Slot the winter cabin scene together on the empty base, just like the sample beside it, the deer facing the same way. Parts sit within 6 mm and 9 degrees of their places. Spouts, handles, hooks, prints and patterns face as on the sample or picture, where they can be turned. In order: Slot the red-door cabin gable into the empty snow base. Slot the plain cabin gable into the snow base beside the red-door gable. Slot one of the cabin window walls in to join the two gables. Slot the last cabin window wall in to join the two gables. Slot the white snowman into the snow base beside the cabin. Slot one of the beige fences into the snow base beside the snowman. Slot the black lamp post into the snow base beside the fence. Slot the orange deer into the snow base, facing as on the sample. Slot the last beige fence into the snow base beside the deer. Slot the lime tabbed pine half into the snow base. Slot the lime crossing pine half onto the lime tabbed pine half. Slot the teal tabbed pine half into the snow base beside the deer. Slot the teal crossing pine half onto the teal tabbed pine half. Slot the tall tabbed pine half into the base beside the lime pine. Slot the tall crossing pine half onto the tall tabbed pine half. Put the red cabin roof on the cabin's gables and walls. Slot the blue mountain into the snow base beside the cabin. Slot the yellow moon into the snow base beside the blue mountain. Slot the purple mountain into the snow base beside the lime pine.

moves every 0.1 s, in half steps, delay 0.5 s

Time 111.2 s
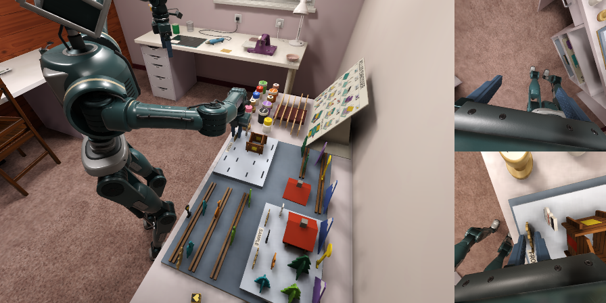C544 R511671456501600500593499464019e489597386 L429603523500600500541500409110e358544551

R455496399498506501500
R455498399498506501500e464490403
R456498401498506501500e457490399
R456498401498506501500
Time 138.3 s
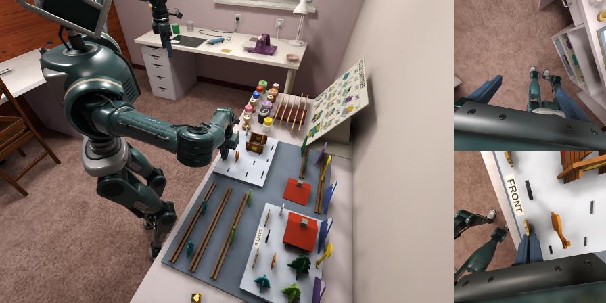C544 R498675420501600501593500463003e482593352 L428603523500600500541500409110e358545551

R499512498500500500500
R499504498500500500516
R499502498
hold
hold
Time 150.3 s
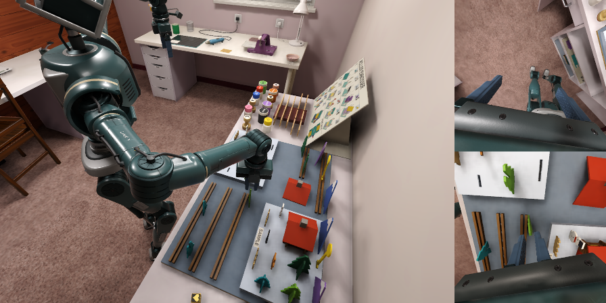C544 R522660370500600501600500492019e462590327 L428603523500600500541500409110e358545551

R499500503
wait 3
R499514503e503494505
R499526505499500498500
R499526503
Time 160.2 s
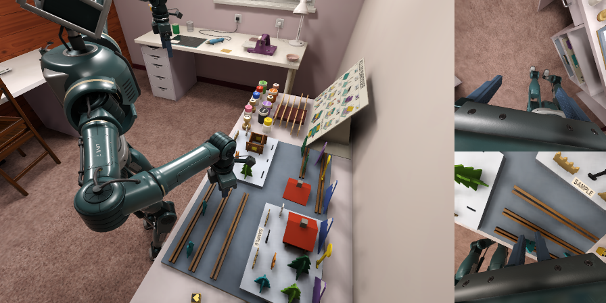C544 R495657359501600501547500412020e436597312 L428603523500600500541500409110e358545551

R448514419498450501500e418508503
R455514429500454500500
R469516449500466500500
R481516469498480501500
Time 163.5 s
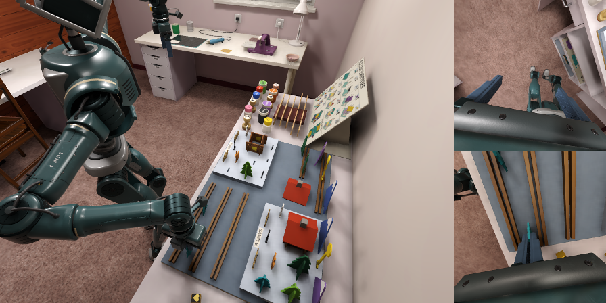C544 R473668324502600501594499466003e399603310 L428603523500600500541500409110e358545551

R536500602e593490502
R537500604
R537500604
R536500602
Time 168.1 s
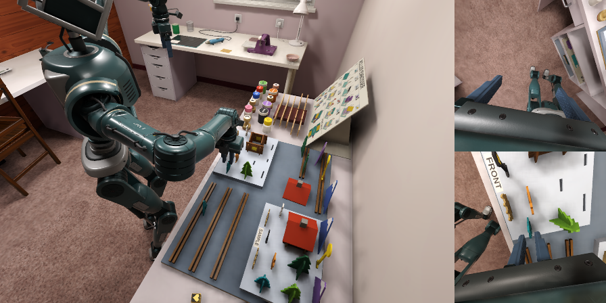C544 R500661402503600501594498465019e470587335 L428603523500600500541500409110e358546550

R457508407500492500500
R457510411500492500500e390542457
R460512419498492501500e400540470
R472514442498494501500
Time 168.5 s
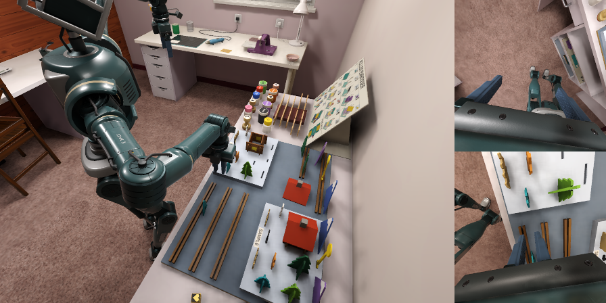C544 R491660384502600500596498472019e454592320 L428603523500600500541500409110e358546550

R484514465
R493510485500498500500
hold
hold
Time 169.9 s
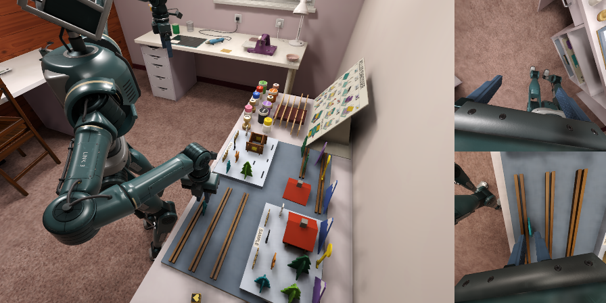C544 R481666361501600500598499479019e426602310 L428603523500600500541500409110e358545550

R500500500500500500481
hold
hold
hold
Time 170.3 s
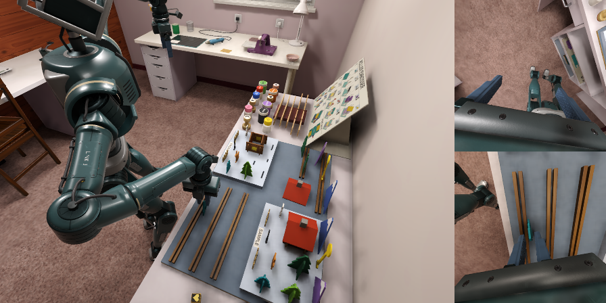C544 R481669361500600500598500479019e427601310 L428603523500600500541500409110e358545550

hold
hold
R501482502
R503466505500504500500
R510460520500522500500
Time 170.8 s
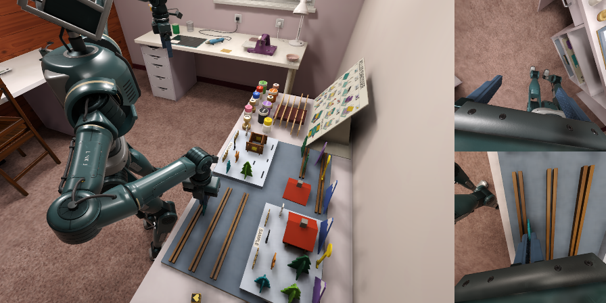C544 R481669361500600500598500479003e427601310 L428603523500600500541500409110e358545550

R517462536500540500500
R523468549500554500500
R525474557500564500500
R529476562500568500500
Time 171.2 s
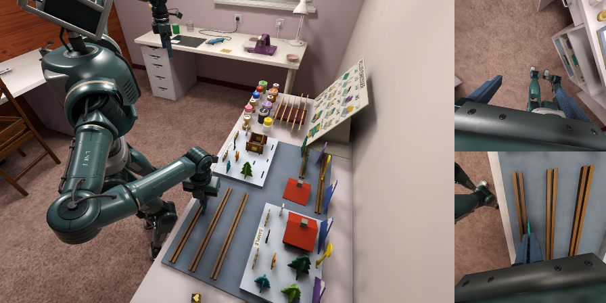C544 R481666361501600500598499479003e427601310 L428603523500600500541500409110e358545550

R527478563502570499500
R527480563502570499500
R528480561502570499500
R529478562502570499500e563468541
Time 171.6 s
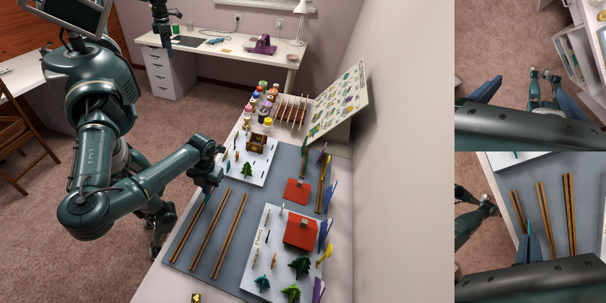C544 R484659369500600500587500450003e438598313 L428603523500600500541500409110e358545550

R529478562500570500500e559464543
R529478562500570500500e558464549
R528478561500570500500
R527482559502566499500
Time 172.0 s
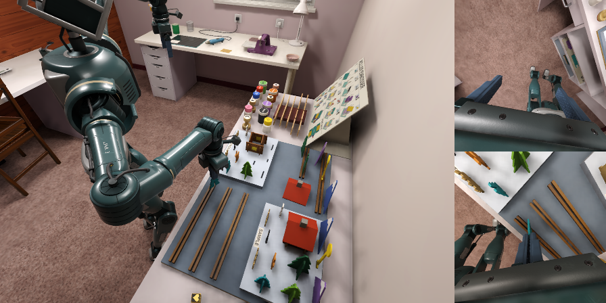C544 R490654382501600501552500414003e452592319 L428603523500600500541500409110e358545550

R525488553502560499500
R518498538501542502500
R511506522500524500500
R502508508500510500500
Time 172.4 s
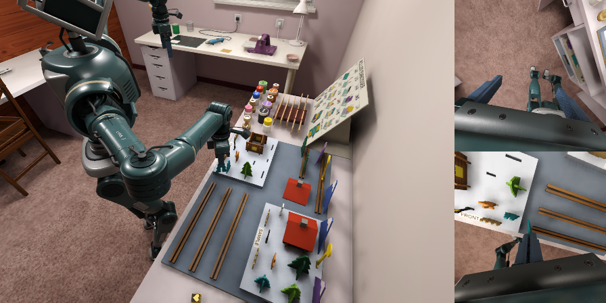C544 R496649395501600500503500400003e465585330 L428603523500600500541500409110e358546550

R501504502
hold
R500500500
hold
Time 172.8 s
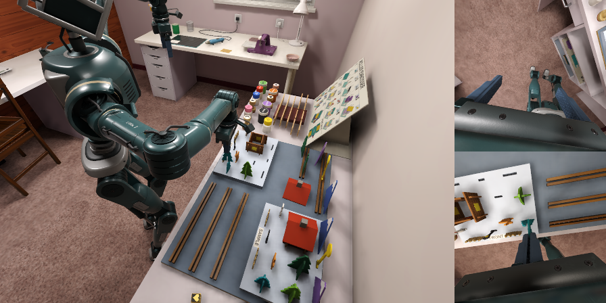C544 R501648405501600501467501406003e471582337 L428603523500600500541500409110e358546550

hold
hold
R500506500500502500500
R500512500
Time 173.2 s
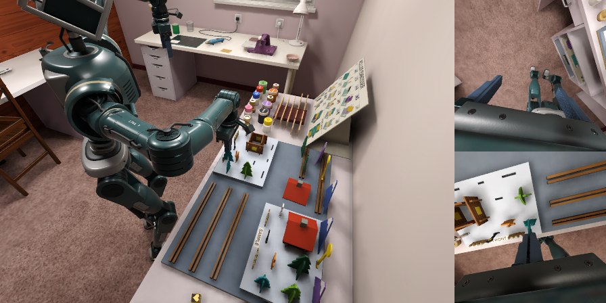C544 R501648406501600501465501406003e471582337 L428603523500600500541500409110e358546550

R500520500
R501526502
R500530500
R499532498
R499532498500500500500
R499526498
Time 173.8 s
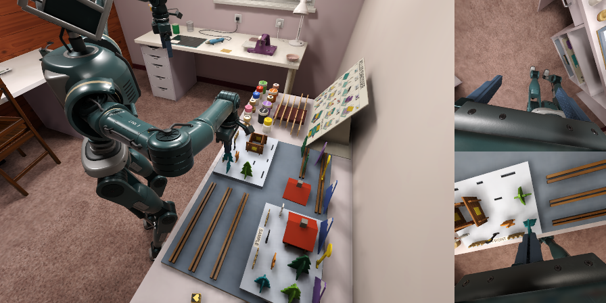C544 R501650406501600501464501407003e472583337 L428603523500600500541500409110e358546550

R500522500
R500520500
R499516498
hold
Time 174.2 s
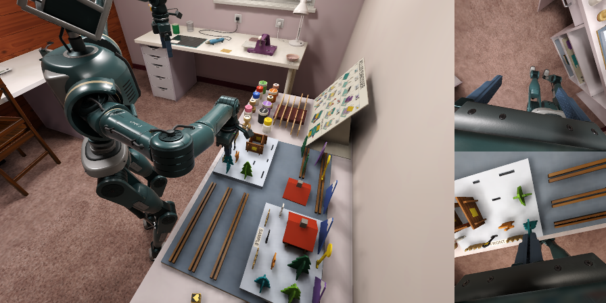C544 R501655406501600501464501407003e472585338 L428603523500600500541500409110e358546550

hold
hold
R497516499
R497526499498498501500e506498510
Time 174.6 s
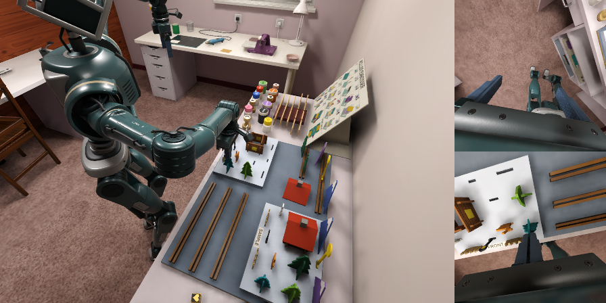C544 R501658406501600501464501407003e473586338 L428603523500600500541500409110e358546550

R497530499
R499530498
R499530498
R499530498
R497526499
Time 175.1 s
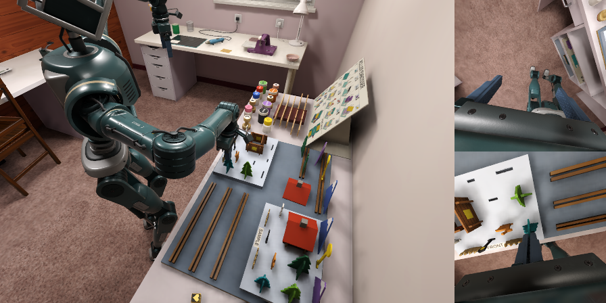C544 R501660406502600501464501407003e473585339 L428603523500600500541500409110e358546550

hold
hold
R496528498
hold
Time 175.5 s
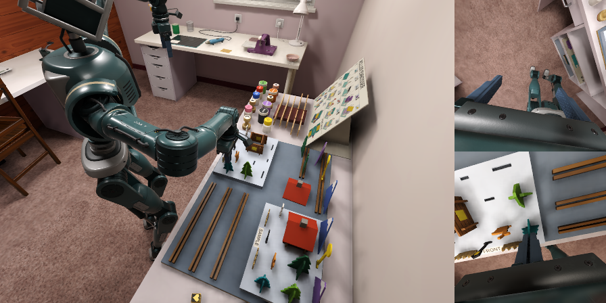C544 R501663406501600500465501407003e474586340 L428603523500600500541500409110e358546550

R496532498
R496538498
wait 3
R497520499
R500504500500500500500
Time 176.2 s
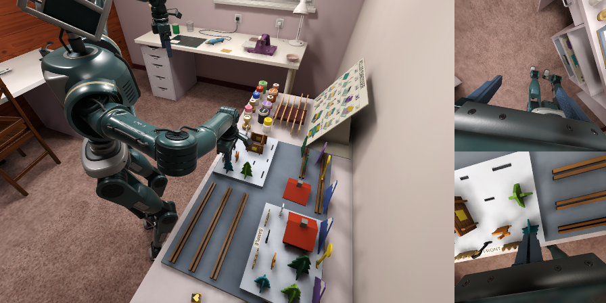C544 R501664406501600500465501407003e474586340 L428603523500600500541500409110e358546550

R500500500
R500500500502500499517
hold
hold
hold
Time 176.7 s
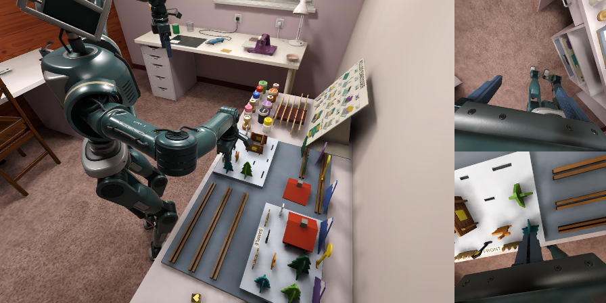C544 R502664406501600500465501407003e474586340 L428603523500600500541500409110e358546550

hold
hold
R500482500
R500460500
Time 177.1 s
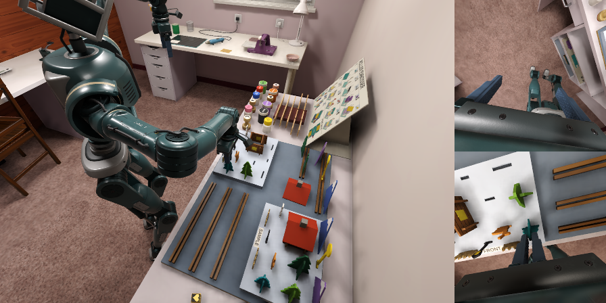C544 R501663406502600501465502407018e474586339 L428603523500600500541500409110e358546550

R500434500498500501500
R500424500
R501432502
R500452500
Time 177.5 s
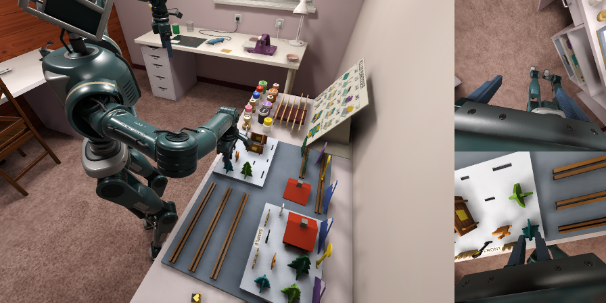C544 R502662406502600501464501407020e473586339 L428603523500600500541500409110e358546550

R500474500e499484503
Re500492500
hold
hold
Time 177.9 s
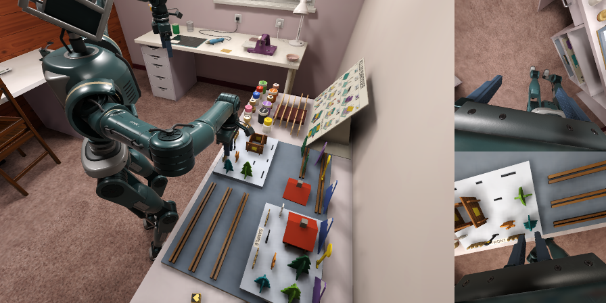C544 R501648406501600500465501406020e472583338 L428603523500600500541500409110e358546550

B501500501
B508499509
B521499524
B537499542
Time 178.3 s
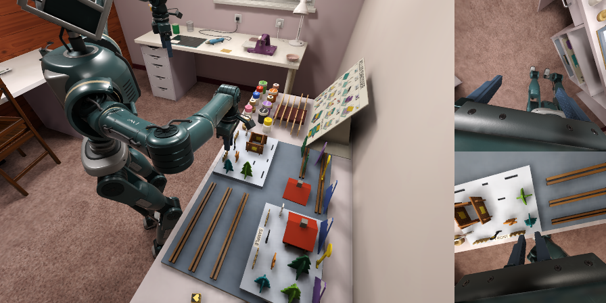C544 R501645406501600500465501406020e471581338 L428603523500600500541500409110e358545550

B550499556
B558499565
B559499567
B556499564
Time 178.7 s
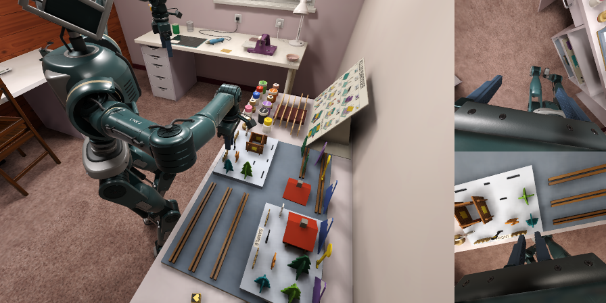C544 R505644411501600501467501405020e478581342 L428602525500600501544500410110e358545551

B549499556
B537499543
B521499525
hold
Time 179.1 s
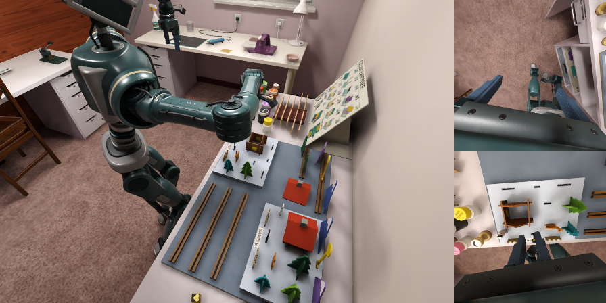C544 R528645444501600500485501401020e513581371 L432603543500600500559500419110e357546556

hold
hold
hold
hold
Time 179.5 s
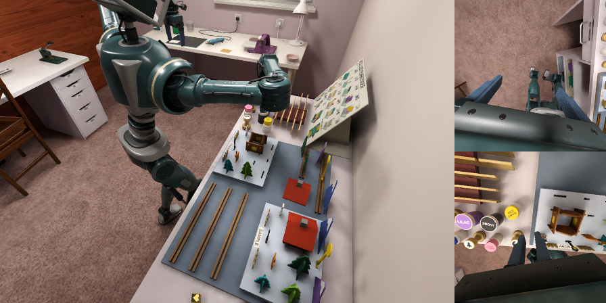C544 R540645472501600500498500400020e535581397 L433603557500600500569500428110e356546559

hold
hold
R511502484500490500500
R524504467500480500500
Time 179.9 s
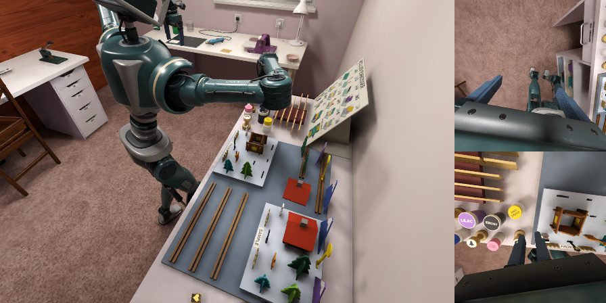C544 R540645470501600501498501400020e534581396 L432603556500600500569500428110e356545559

R540506443500468500500
R550508425500456500500
R558508415500450500500
R562508410499448498500
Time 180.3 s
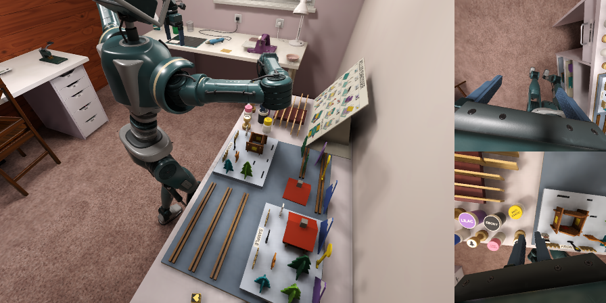C544 R540645470501600501500501400020e534581395 L432603556500600500569500428110e356545559

R562510410499446498500
R561510409497446499500
R561510409498446501500
R562510410500446500500
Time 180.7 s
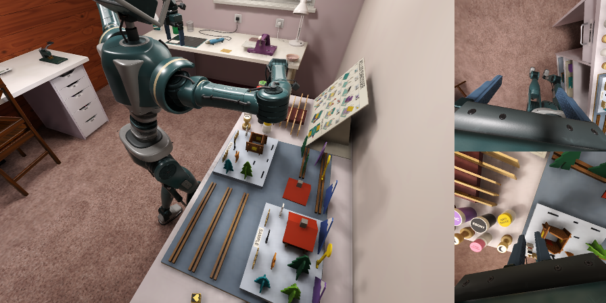C544 R551646455501600501529501404020e529587383 L432603556500600500569500428110e356545559

R562510410499446498500
R561510411499446498500
R557518416499448498500
R551524427499454498500
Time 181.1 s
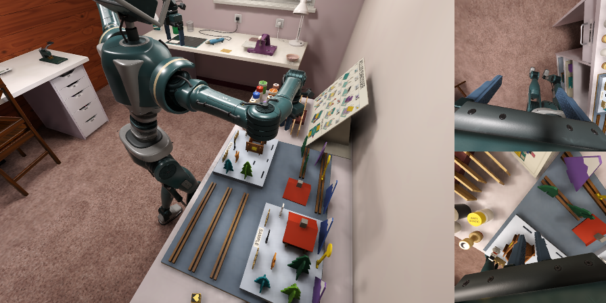C544 R564648436501600501563500422020e522591373 L432603556500600500569500428110e356545559

R535528450499468498500
R518528475500484500500
R506520491500494500500
hold
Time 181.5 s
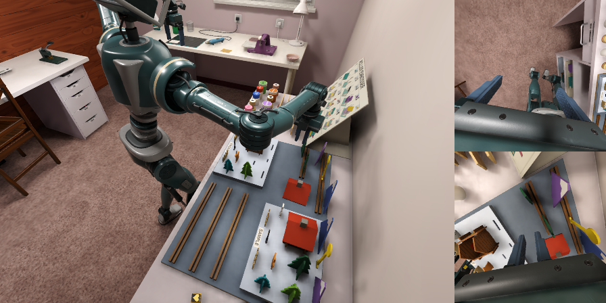C544 R576651417501600501587499451020e519594368 L432603556500600500569500428110e356545559

hold
hold
hold
hold
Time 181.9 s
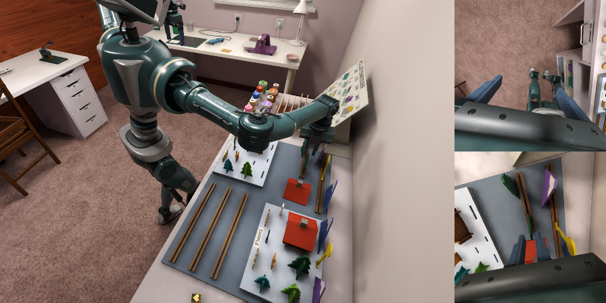C544 R581656410501600501594499465020e519594368 L432603556500600500569500428110e356545559

hold
R499500503
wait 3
R499510498
R499522498498500501500
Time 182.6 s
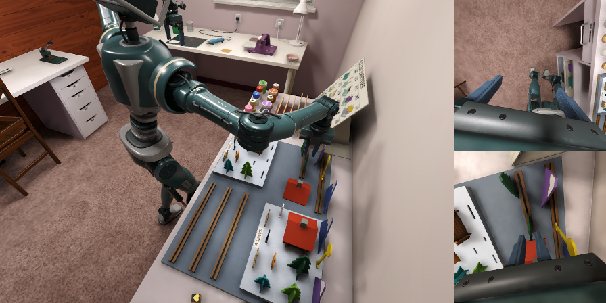C544 R581657410501600501594499465020e519594368 L432603556500600500569500428110e356545559

R499532498
R498534501
R499526498501500502500
R500518500
hold
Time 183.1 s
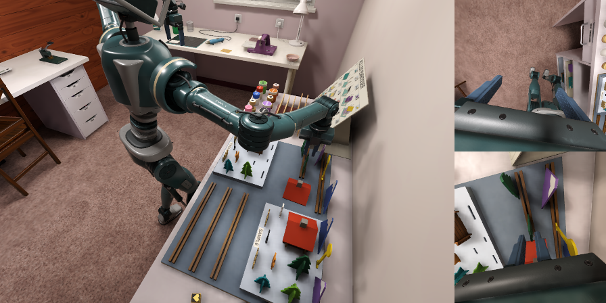C544 R581658410501600501594499465020e519594368 L432603556500600500569500428110e356545559

hold
R500500500
R499500498500500500481
hold
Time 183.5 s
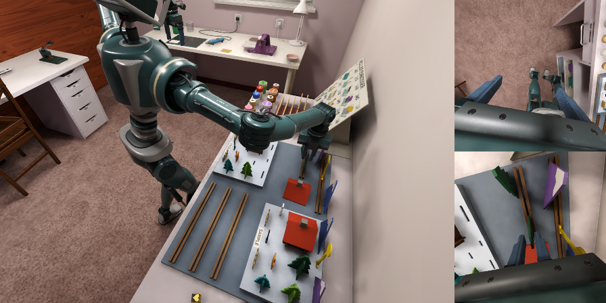C544 R581664410500600500594500465020e520594369 L432603556500600500569500428110e356545559

R500500500
hold
hold
hold
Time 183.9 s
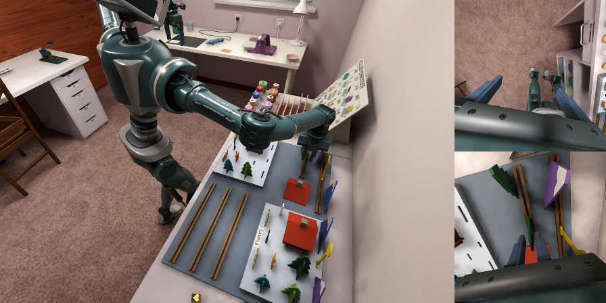C544 R581665410500600501594500465019e520594369 L432603556500600500569500428110e356545559

R498500501500500500500
hold
hold
hold
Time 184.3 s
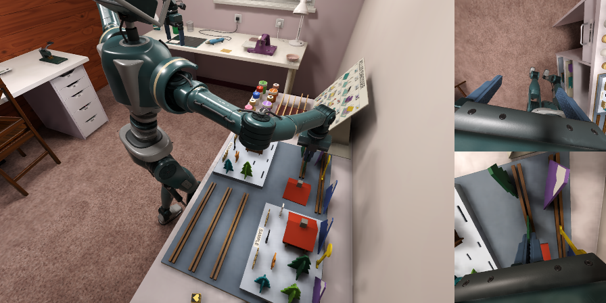C544 R581665410500600500594500465003e520594369 L432603556500600500569500428110e356545559

R498482501
R494466501
R472462503
R446470507
R419482510
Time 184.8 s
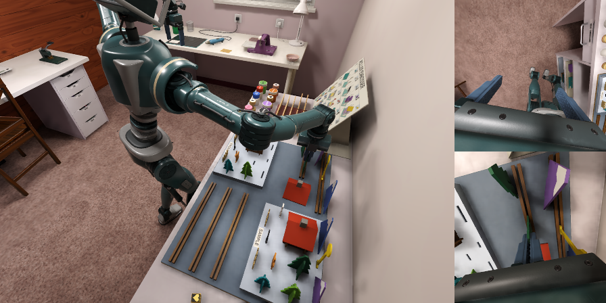C544 R581665410501600500594499465003e520594369 L432603556500600500569500428110e356545559

R401488511
R392492512e444524459
R392494512
R393494513502502503500
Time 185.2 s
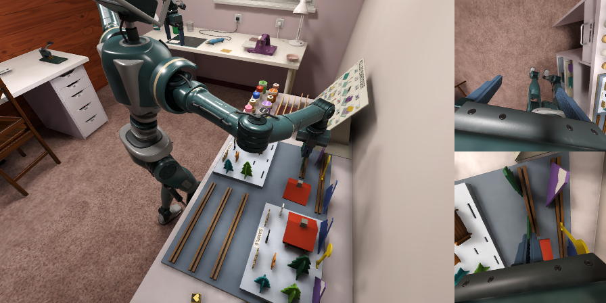C544 R575658411501600500594499465003e516595365 L432603556500600500569500428110e356545559

R392496512
R400498512
R413500511
R441506508e475508490
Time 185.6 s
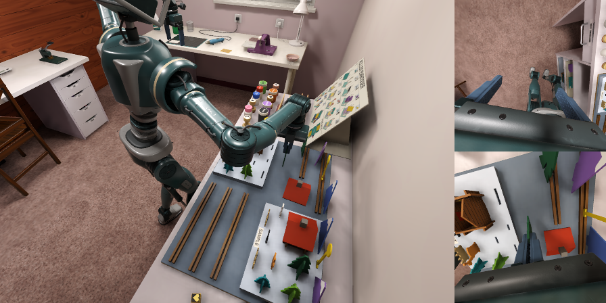C544 R554656413501600500594499465003e504599356 L432603556500600500569500428110e356545559

R467512504e485508495
R487510501
hold
hold
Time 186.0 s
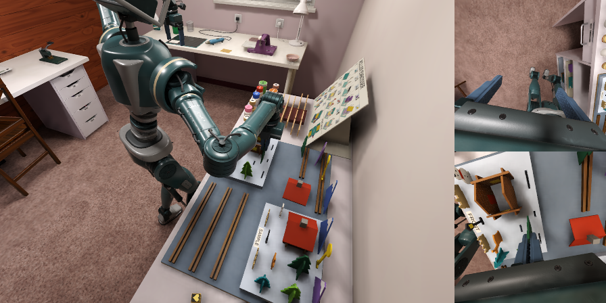C544 R533655416500600501593500464003e494601351 L432603556500600500569500428110e356545559

hold
hold
hold
R502506499499500498500
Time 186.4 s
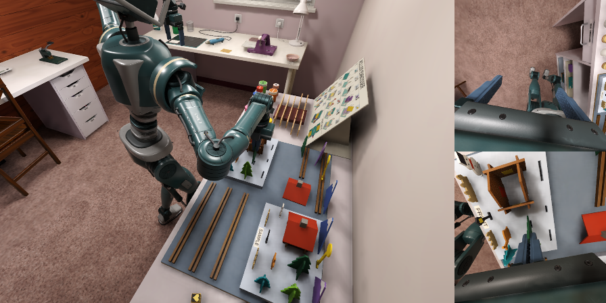C544 R529657416500600501593501464003e492602350 L432603556500600500569500428110e356545559

R503514498
R503520498
R502522499
R500522500
R499526498
R502528499
R500528500
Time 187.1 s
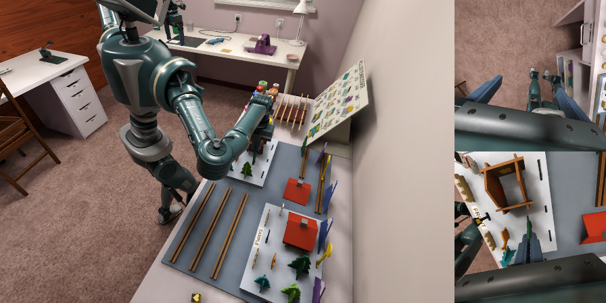C544 R529660416500600500593500464003e492601350 L432603556500600500569500428110e356545559

R500526500500500500500
hold
R502528499
hold
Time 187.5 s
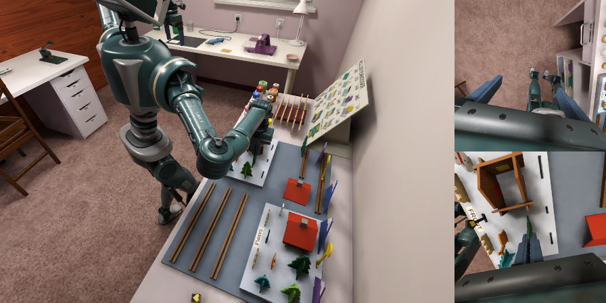C544 R529663416501600500593500464003e493601350 L432603556500600500569500428110e356545559

R502526499
R502516499
R500504500500500500516e498506501
R500502500e498508501
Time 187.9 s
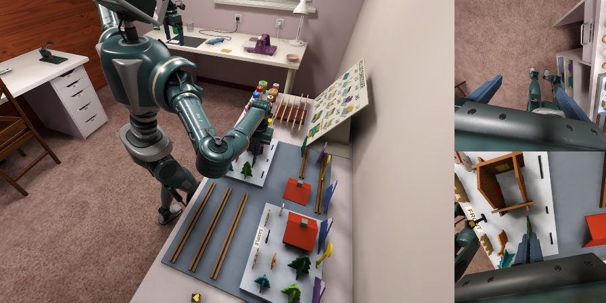C544 R529663416501600500593499464003e493600350 L431603556500600500569500428110e356545559

hold
hold
hold
hold
R500478500
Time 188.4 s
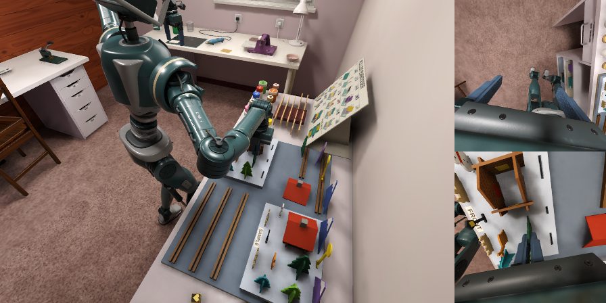C544 R529663416501600500594499465013e493602350 L432603556500600500569500428110e356546559

R500456500
R507446503
R516450507
R543464516498496501500
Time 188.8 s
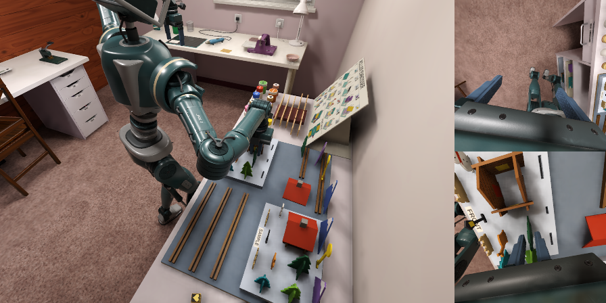C544 R529663416501600500593499464019e493602350 L432603556500600500569500428110e356545559

R569482526498492501500
R592494535500490500500
R601502539502490499500
R604504540502490499500
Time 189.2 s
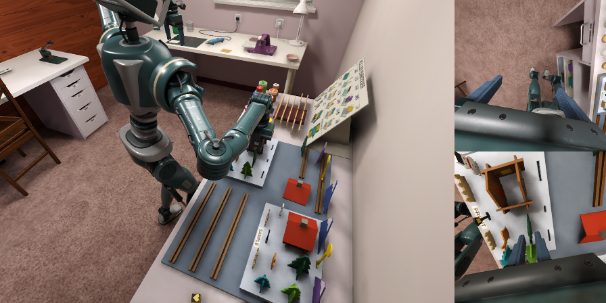C544 R530654416501600500593499464019e494601351 L432603556500600500569500428110e356545559

R606504539500490500500
R607504540500490500500
R605506541502490499500
R603506538502490499500e556478576
